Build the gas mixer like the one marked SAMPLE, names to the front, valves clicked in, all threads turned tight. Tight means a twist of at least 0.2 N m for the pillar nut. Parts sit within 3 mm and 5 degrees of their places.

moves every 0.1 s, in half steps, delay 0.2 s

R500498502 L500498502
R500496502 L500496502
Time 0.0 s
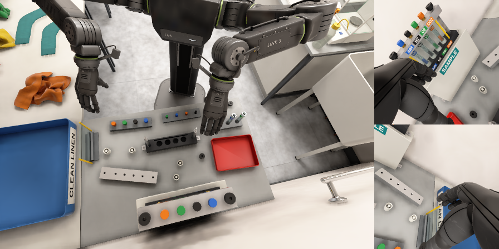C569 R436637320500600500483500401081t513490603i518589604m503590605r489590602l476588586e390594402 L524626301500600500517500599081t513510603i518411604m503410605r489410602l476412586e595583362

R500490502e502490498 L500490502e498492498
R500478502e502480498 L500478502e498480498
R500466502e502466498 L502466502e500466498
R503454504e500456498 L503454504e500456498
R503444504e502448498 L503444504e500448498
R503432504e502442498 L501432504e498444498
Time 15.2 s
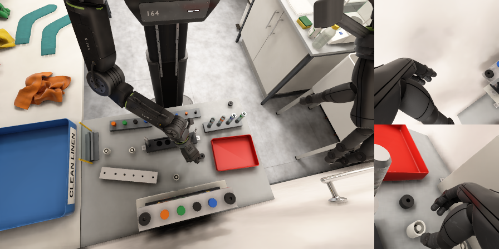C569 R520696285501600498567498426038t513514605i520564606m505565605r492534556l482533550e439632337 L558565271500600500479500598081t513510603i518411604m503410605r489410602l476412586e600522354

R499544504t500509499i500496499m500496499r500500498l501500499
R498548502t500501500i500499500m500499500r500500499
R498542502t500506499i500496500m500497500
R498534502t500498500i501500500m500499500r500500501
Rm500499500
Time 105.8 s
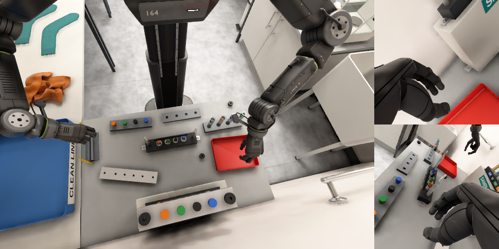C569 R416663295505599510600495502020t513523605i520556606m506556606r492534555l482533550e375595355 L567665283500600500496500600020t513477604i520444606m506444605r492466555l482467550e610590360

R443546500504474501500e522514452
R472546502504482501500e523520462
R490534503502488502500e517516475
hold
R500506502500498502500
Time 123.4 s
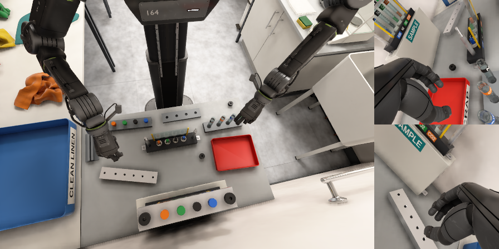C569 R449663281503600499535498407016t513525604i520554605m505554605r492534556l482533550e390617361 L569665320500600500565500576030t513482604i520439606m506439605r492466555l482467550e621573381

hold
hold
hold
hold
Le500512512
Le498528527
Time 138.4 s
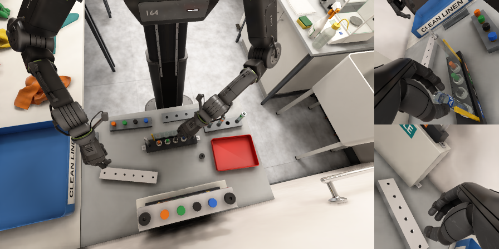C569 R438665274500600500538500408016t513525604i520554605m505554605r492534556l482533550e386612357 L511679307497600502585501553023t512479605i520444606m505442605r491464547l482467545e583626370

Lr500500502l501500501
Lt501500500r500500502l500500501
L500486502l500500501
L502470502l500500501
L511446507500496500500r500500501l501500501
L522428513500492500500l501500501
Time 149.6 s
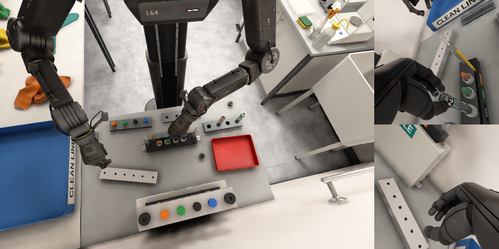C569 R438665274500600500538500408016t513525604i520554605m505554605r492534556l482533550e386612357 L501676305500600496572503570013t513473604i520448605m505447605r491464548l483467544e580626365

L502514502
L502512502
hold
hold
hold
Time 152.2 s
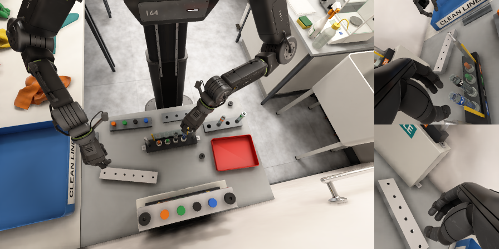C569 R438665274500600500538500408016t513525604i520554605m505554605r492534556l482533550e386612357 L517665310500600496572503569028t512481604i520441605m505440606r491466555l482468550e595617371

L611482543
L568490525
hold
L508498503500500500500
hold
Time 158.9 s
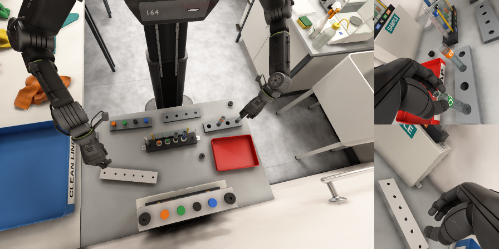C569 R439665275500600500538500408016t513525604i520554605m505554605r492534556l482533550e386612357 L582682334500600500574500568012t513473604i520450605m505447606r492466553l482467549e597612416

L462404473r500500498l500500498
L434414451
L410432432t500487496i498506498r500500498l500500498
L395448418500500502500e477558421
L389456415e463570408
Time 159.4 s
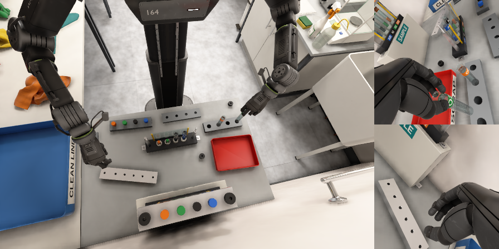C569 R439665275500600500538500408016t513525604i520554605m505554605r492534556l482533550e386612357 L576666329501600500574500568011t513473604i520450605m505447605r492467550l482467546e602608416

L383460416r500499498l500499499
L380460420e459556395
L374458427e464540390
L372458437e474520387
L367460446r499499499l500499499e479508384
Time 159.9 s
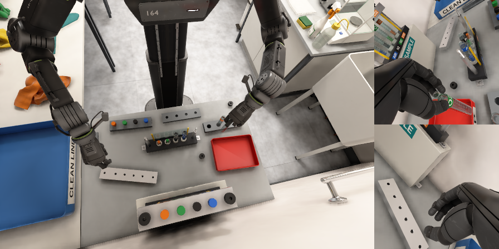C569 R439665274500600500538500408016t513525604i520554605m505554605r492534556l482533550e386613357 L553658312500600501574500568012t513473604i519450605m504447605r492466548l482466544e595620398

L364460455e479496382
L362462465e475490380
L361462473e469484379
L358462480e460478378
L356466484500502502500e452472377
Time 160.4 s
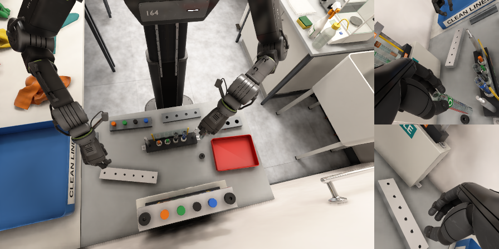C569 R438665274500600500538500408016t513525604i520554605m505554605r492534556l482533550e386613357 L526650301500600500574499568012t513473604i519450605m504447605r491465547l482465543e590622374

L357472488t499487496r500499500e442466379
L372502496e445470401
L402546506e452492444
L437584515e464514489
L469602521
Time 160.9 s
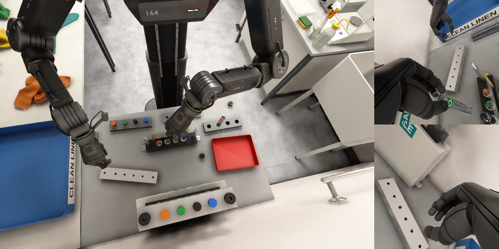C569 R438665274500600500538500408016t513525604i520554605m505554605r492534556l482533550e386612357 L498646298501600500574499567012t512473604i519451605m504447605r491464547l482465543e581617350

L487596522
L497582519
L500558512
L501534508
hold
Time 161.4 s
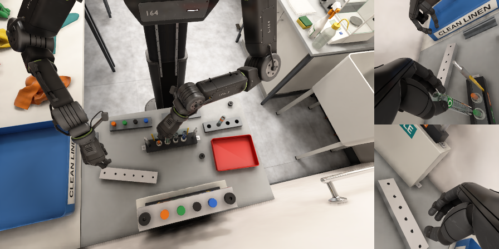C569 R438665275500600500538500408016t513525604i520554605m505554605r492534556l482533550e386613357 L492663301500600500574500567012t512473604i519451605m504447605r491464547l482465543e575621351

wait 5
L502498502
hold
hold
Lt501486495m501507497l501501501
hold
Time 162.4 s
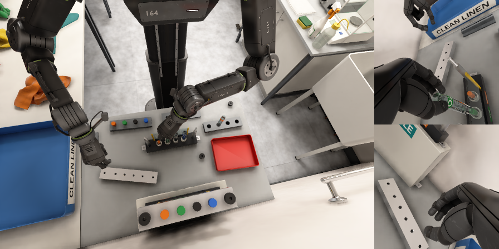C569 R438665274500600500538500408016t513525604i520554605m505554605r492534556l482533550e386613357 L492666301500600500574500567012t512473604i519451605m504447605r491464547l482465543e575622353

hold
Ll501501501
Lm499508497
Lm499507498
hold
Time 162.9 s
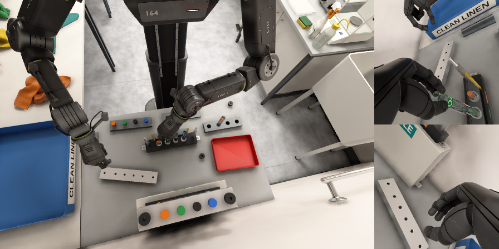C569 R438665274500600500538500408016t513525604i520554605m505554605r492534556l482533550e386613357 L492666301500600500574500567012t512473604i519451605m506447605r491464547l482466544e575622353

hold
hold
L503500504498498500500
L501502508494494499500
L499504510492492499500
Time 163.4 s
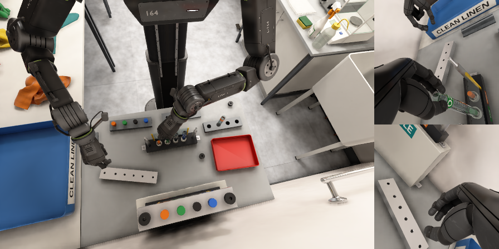C569 R438665274500600500538500408016t513525604i520554605m505554605r492534556l482533550e386613357 L492666301500600500574500567012t512473604i519451605m505446606r491464547l483467544e575622353

L498504512490490499500
L497506510492492499500
L499508508
L501512506
L501514504
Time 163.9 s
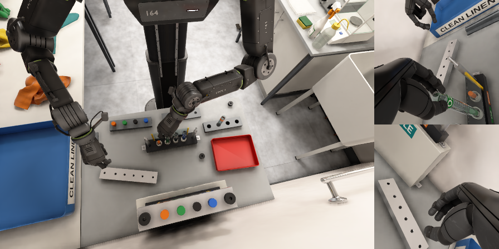C569 R438665275500600500538500408016t513525604i520554605m505554605r492534556l482533550e386613357 L491667302500600495570503571012t512473604i519451605m505446606r491464547l483467544e574624356

L502514502
L500514502
L500514502
L500516502
L502514502
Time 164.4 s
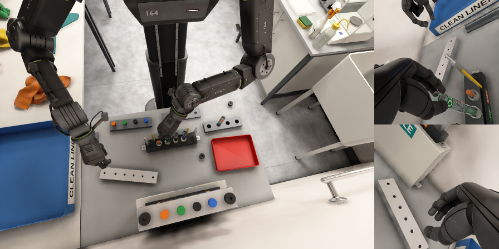C569 R438665274500600500538500408016t513525604i520554605m505554605r492534556l482533550e386613357 L491670303501600495570503571012t512473604i519451605m505446606r491464547l483467544e574625357

L503514504
L503514504
L501514504
L500514502
L500514502
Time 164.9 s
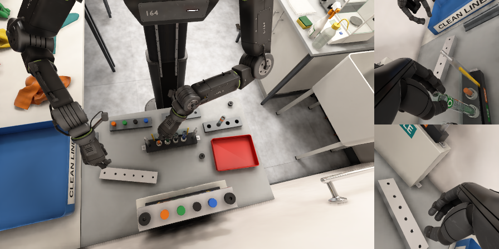C569 R438665274500600500538500408016t513525604i520554605m505554605r492534556l482533550e386613357 L491674303501600495570503571012t512473604i519451605m505446606r491464547l483467544e573626358

L502514502
L502514502
L502514502
L500514502
L501514504
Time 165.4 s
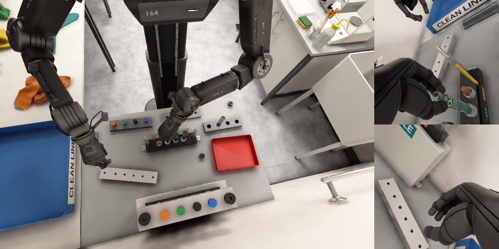C569 R438665274500600500538500408016t513525604i520554605m505554605r492534556l482533550e386613357 L491677303501600495570503571012t512473604i519451605m505446606r491464547l483467544e572626359

L501512504
hold
hold
L502500502
hold
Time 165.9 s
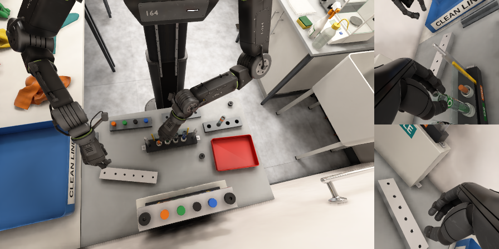C569 R438665275500600500538500408016t513525604i520554605m505554605r492534556l482533550e386613357 L491679303501600495570503571012t512473604i519451605m505446606r491464547l483467544e572627359

hold
Lt501491497i499504498m500505498l500501501
Lt500498500i500501500m500501500l500500501
Lt500501500i500499500m500499500l500499500
Lt500501500i500499500m500498500l500499500
Lt500501500i500498500m500498500
Lt500502500i500497500m500497500
Lt501506500i500493500m500495500r500500501l501500501
Li500493500m500496499r500500503l501501502
Lm500498499r500501503l501502503
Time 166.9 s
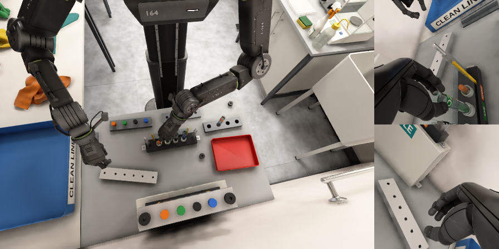C569 R438665274500600500538500408016t513525604i520554605m505554605r492534556l482533550e386613357 L491679303501600495570503571017t511475604i520448605m505443606r491464547l482466545e572627359

Lr500502505
R496498503 L500492502r500501503l500500501
R484498498 L502474502r500499503l500500501
R465498495 L509452505r500500502
R450498491 L532434514l500500501
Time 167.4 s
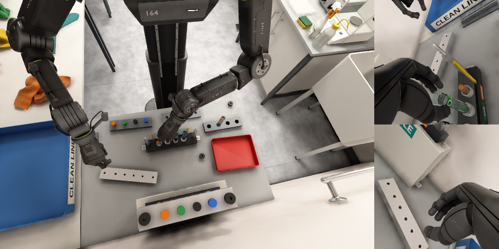C569 R438665274500600500538500408016t513525604i520554605m505554605r492534556l482533550e386612357 L491679303501600495570503571028t512480604i520441605m505440605r491466552l482468548e572627359

R444498488 L560426526502502500500e572466506
R450498491 L594430537r500500501l500499501
R461496493 L616440546504504499500r500500501
R477496497 L631452552
L635462554504504501500
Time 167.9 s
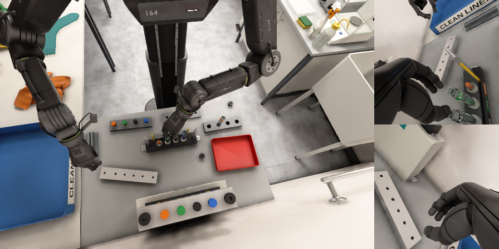C569 R429665272501600500538500408016t513525604i520554605m505554605r492534556l482533550e382607357 L499667305501600495571503571028t512481604i520441605m505440605r492466554l482468549e581623360

L637472555
L639484555
L639498555504502499500
L639510555504502499500
L635520554504504499500
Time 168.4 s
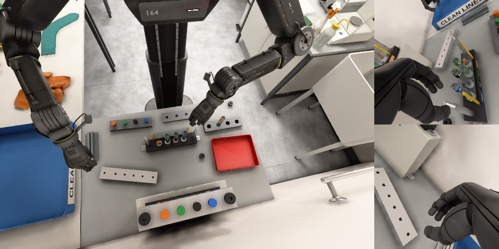C569 R426665272500600500538500408016t513525604i520554605m505554605r492534556l482533550e380605357 L525660316500600497572502569028t512481604i520441605m505440605r492466555l482467550e604609374

L626526549
L605538542504502499500
L579546531
L547552520
L524546511
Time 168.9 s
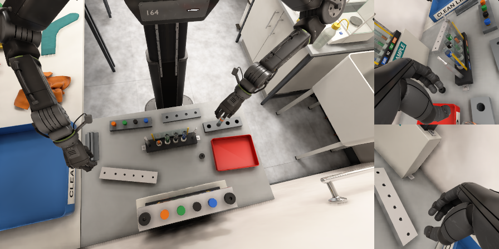C569 R426665272500600500538500408016t513525604i520554605m505554605r492534556l482533550e381605357 L551664326500600499573501568028t512481604i520441605m505440605r492466555l482467550e617590389

L509532505
hold
hold
hold
hold
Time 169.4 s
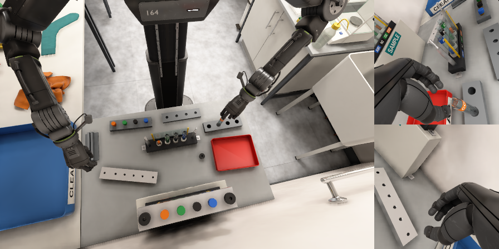C569 R426665272500600500538500408016t513525604i520554605m505554605r492534556l482533550e381605357 L557672328500600500573500568028t512481604i520441605m505440605r492466555l482467550e617590390

hold
hold
hold
L498500502
hold
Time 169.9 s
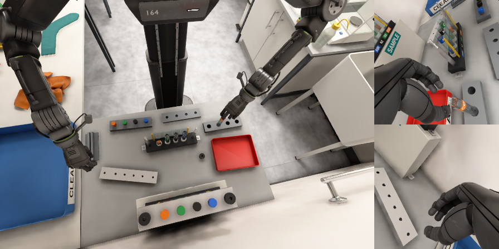C569 R426665272500600500538500408016t513525604i520554605m505554605r492534556l482533550e381605357 L557672328500600500573500568028t512481604i520441605m505440605r492466555l482467550e617590390

hold
L498498502
hold
hold
L500514502
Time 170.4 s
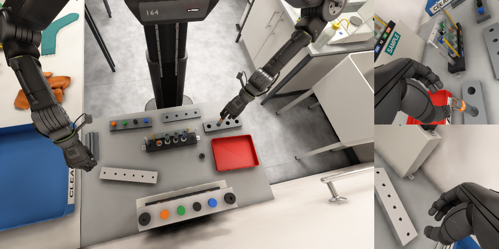C569 R426665272500600500538500408016t513525604i520554605m505554605r492534556l482533550e381605357 L557672328500600500573500568028t512481604i520441605m505440605r492466555l482467550e617590390

L501530504t501495500i500502500m500502500
L501546504t501498500
L501550504t501496500
L501546504t500501500m500501500
L500534502
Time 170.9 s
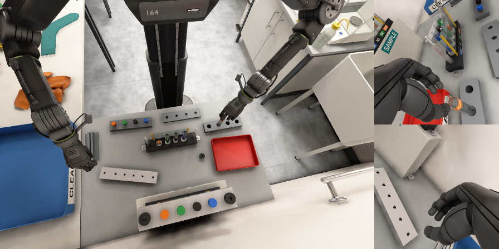C569 R426665272500600500538500408016t513525604i520554605m505554605r492534556l482533550e381605357 L557677328500600500573500568023t513478604i520442605m505441605r492466555l482467550e616592389

L500520502
hold
hold
hold
hold
